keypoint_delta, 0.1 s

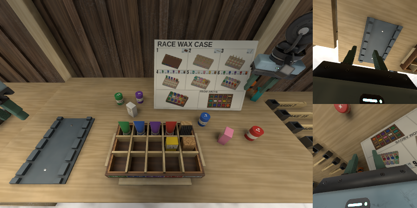R 382 277 342, 4 99 10, -94 0 35, 43. L -439 276 209, 1 100 0, 100 -1 0, 48. Base. Head 0 47. Camera 423, 0 73 68, 100 0 0

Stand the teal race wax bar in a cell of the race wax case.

R551494533502500502505500509 L500500500
